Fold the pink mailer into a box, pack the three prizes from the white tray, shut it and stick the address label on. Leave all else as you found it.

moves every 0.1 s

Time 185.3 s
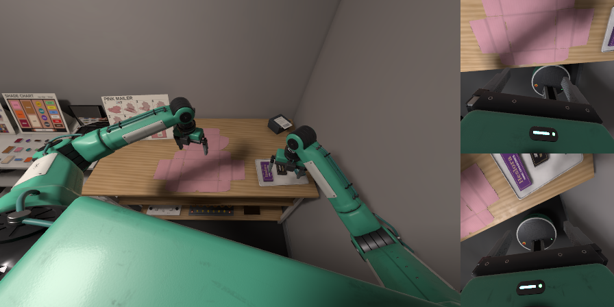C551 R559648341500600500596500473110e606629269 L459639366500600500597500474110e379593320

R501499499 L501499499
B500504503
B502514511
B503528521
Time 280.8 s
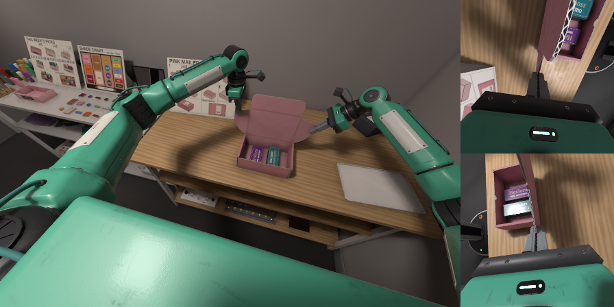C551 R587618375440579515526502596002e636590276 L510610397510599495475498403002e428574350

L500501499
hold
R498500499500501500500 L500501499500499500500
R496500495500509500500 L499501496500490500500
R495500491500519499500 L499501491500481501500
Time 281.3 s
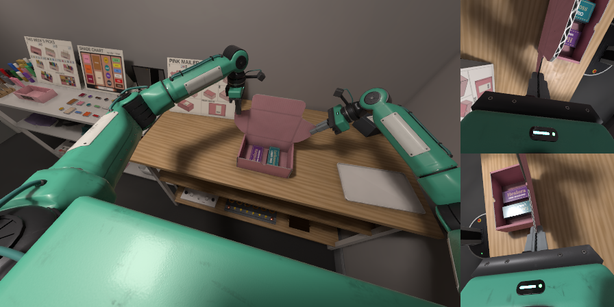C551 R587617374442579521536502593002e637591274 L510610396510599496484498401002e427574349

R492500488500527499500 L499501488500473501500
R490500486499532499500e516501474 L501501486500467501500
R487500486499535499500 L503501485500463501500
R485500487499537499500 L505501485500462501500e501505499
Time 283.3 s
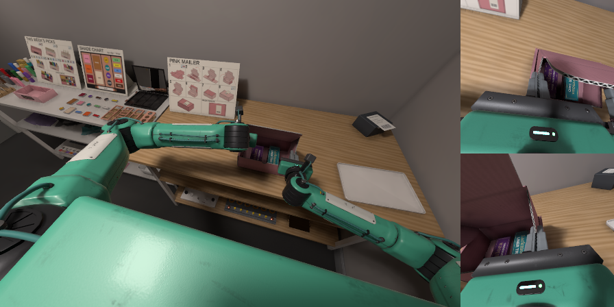C551 R568630356527523593596502472002e632617256 L515623368517571568597498477004e414592342

R498508495511500497500 L497510492510500497500
L497501495
L495492491
L492484484
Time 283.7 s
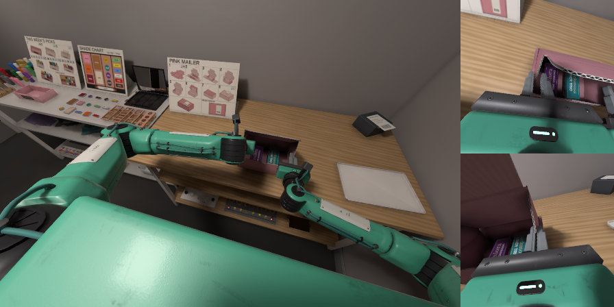C551 R567632355527517595596502472002e631619253 L513623364519567572597498477015e412595339

R500499499 L488478478
L485474476500502501506
L482470483498511507500e481475503
L480469492496522514506
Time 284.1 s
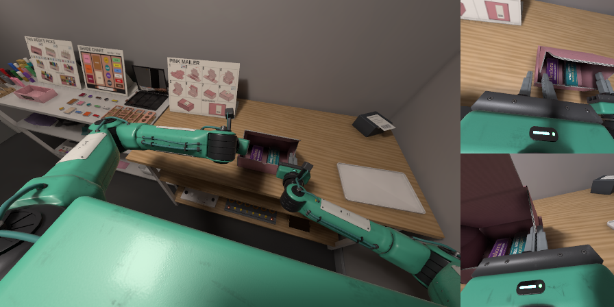C551 R567632355527517595596502472002e631619253 L506611356522570568594504466027e407589340

L481469498495527518500
L487470502495528518506
L502474511495527518500
L515478519495527518506
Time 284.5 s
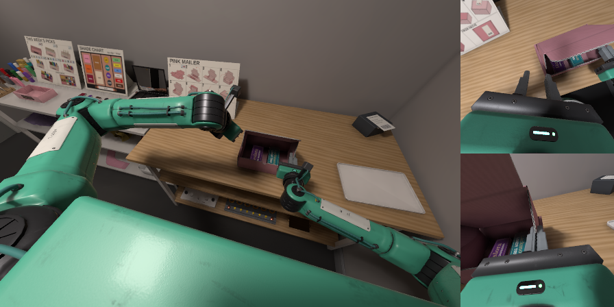C551 R568632355527517595596502472002e631619254 L504600360526581552568523430039e399573341

L524481524494527518500
L528483527495527518506
L531486525495527517500
L533489520495527517506
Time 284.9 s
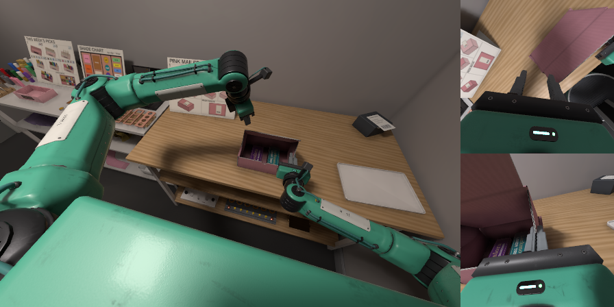C551 R567632355527517595596502472002e631619253 L517593371521592534526528408051e412562348

L536496511496526516500e549482513
L540503502497524515505
L540508496497522514500
L538509494497520513500
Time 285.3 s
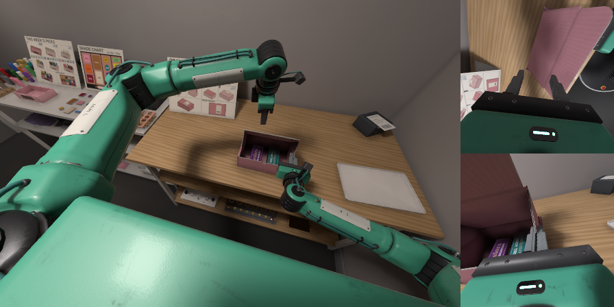C551 R567632355527517595596502472002e631619253 L534595372509597522485523404056e435556352

L524507495498513508500
L511503496499506503500
L502500498500502501500
hold
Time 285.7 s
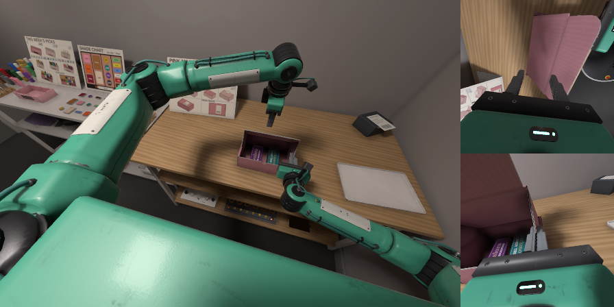C551 R567632355527517595596501472002e631619253 L539597371505598520475520405056e445555353

hold
hold
L496508488
L492516478501502499500
L492520479
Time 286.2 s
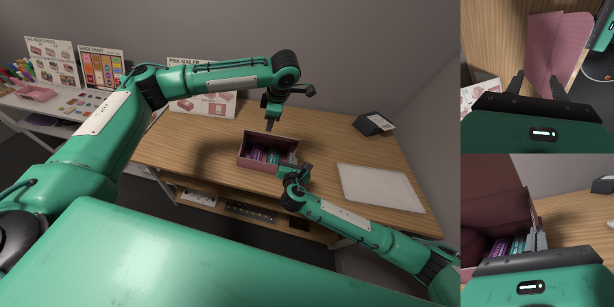C551 R567632355527517595596502472002e631619253 L537600366506598520474521406056e442558353

L494521485
L496524490e498512499
L497526494e500512499
L499524500e500512499
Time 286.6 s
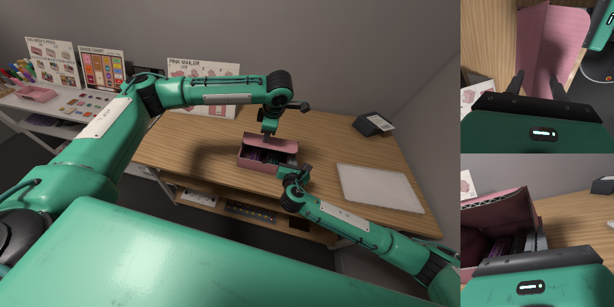C551 R567633355527516595596502472002e631620253 L536610362506598521473522406056e440563352

L500523505e502512499
L501518508e503510499
L502515510501500500494e503508499
L501512509507500498500e499506499
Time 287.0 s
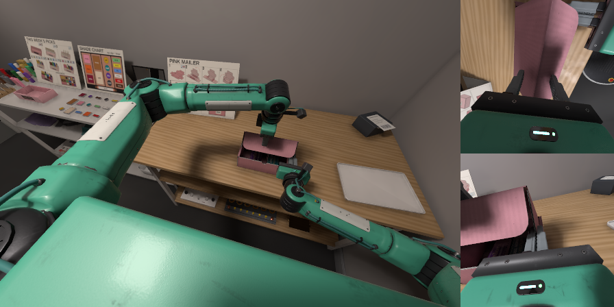C551 R568632355528517595596501472002e631619253 L537617365506598520473521406050e441566352

R499499499500500501500 L501509508514500496482e494502500
L501505507520500494500
R498499498500499501513 L501502506521500494490
R499498497 L501501505513499496490
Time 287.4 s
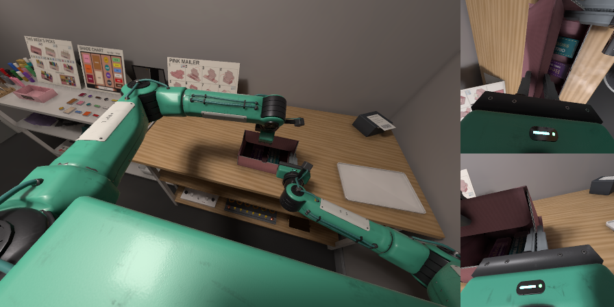C551 R568632355528517594596501471008e630619254 L538618368513588545476547415025e438566352

R500499495 L500501501504499499490
R498498487500500501500 L500501501501500500500
R496495478 L499502499501500500500
R496494468e506499486 L497507495507500498500
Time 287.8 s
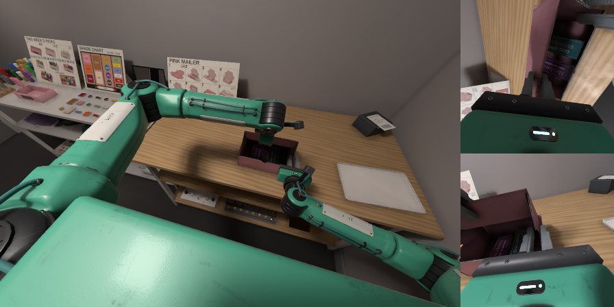C551 R567631350527517595596502472015e631620250 L538618368514586549477551417016e438566352

R499493463500500502503e509497483 L496513490514500496500
R507487467502503513500e511497478 L496518489519500495500
R516483475503506525503e512495475 L496520489521500494500
R520482479504508530500e513493474 L496521490521500494500
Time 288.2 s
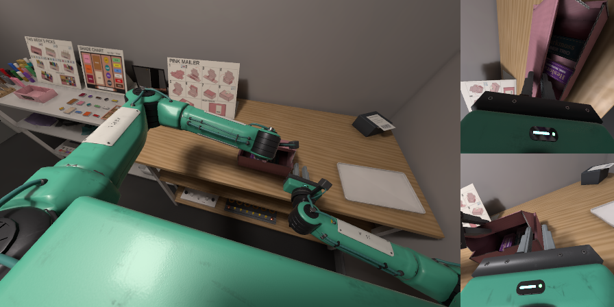C551 R570626336528521594592522468021e637618241 L537625364520569570481573434016e438572351

R520484481504508531503e513491474 L497520491516500495500
R521486483504508531500e514489473 L497515491495500501500
R521488486504508531504e514487473 L496510490474500508520
R521491489504508531500e514485474 L495505489463499511500
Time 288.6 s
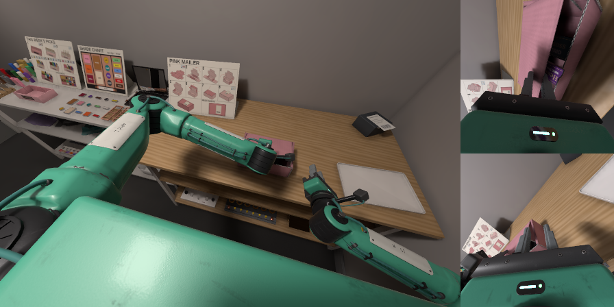C551 R580620329527529592567563461028e643614229 L536632360519572566480569430020e438576351

R521493491504508530503e514483476 L495504486461499511534
R522494493504508530500e515480474 L496505486467500509500
R520495494504507529500e514478475 L497508488475501506510
R511496495503504518500 L497511491482500505500
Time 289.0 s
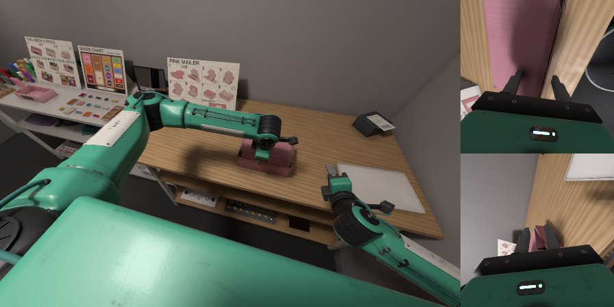C551 R589618326523535591527588460031e649605217 L534635355507597524474525407065e438574351

L498511495487500504500
L498511497492500502500
R499499500 L498509498496500501500
L498505499
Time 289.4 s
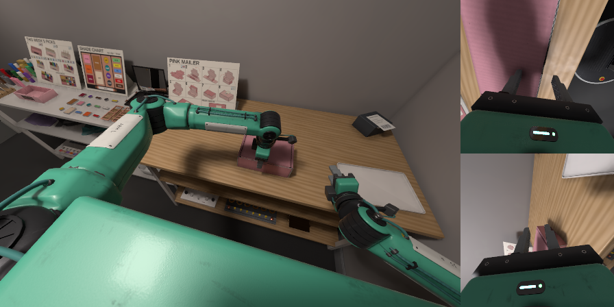C551 R590617325522535591522589461031e649603216 L534639353503599511473511404065e439577350

L499503499
L499504499
L499506499
hold
